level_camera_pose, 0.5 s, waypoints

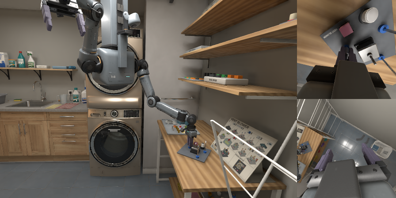R -284 -130 562, 30 90 -31, -72 0 -69, 94. L 349 580 1135, 0 100 0, 25 0 -97, 14. Base. Camera 1515, 1 19 98, 100 -3 0
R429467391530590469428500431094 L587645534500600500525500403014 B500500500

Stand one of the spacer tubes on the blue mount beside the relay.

L587645534500600500525500403028
